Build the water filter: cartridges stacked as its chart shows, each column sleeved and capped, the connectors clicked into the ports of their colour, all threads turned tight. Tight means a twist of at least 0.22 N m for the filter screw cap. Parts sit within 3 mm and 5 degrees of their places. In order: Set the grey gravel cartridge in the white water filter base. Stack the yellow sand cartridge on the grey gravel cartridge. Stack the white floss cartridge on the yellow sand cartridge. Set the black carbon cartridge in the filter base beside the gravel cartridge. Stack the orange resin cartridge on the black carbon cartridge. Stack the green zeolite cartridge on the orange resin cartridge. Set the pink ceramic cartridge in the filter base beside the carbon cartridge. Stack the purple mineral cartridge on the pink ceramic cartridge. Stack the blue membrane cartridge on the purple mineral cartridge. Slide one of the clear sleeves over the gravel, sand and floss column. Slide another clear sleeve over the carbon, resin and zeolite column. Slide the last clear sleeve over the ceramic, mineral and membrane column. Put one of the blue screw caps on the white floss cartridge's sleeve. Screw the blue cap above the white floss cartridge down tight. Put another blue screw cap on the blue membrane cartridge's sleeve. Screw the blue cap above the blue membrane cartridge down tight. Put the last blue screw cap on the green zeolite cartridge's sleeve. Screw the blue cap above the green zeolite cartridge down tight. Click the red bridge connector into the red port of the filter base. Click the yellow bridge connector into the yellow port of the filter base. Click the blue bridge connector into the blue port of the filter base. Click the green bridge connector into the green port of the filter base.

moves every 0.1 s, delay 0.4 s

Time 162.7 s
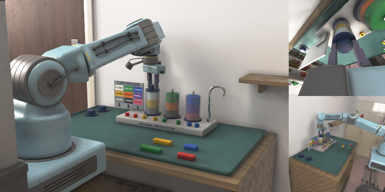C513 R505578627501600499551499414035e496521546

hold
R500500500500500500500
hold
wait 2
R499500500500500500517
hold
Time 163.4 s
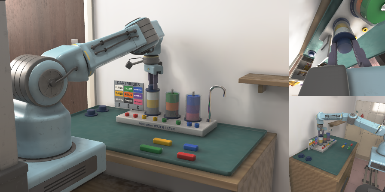C513 R505578627501600499536499407035e495520547

R499499500500499501500
hold
R500500501
R499499503
R497497504500497500500
R495497503500487500500
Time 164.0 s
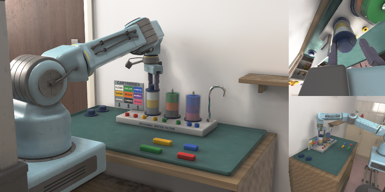C513 R505578627500600499537499407052e495520547

R494498501500476500500
R493499498500463500500
R492500494500455500500
R493500492500452499500
R495500490500451499500
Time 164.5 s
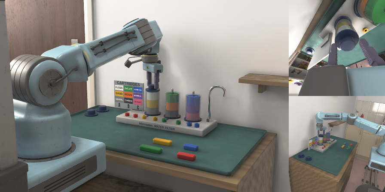C513 R504577629500600499549499413052e494521548

R497500490500451500500
R499500490500453500500
R501502492500462500500
R502503495500474500500e508511495
R505503498500487500500
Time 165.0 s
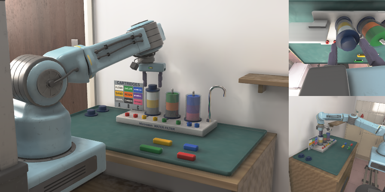C513 R500577625501600500598499479052e499522544

R506503501500497500478
hold
R500501501500505500500
R500500502500513500500
R499500504500524500500
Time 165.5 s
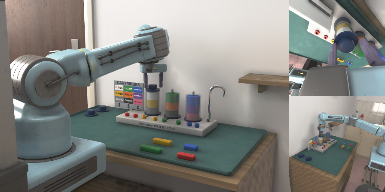C513 R502578622500600500596500529052e504526541

R500500505500536500500
R500500506500544501494
R501500507500549501500
R502500506500550501500
R504500505500549500500
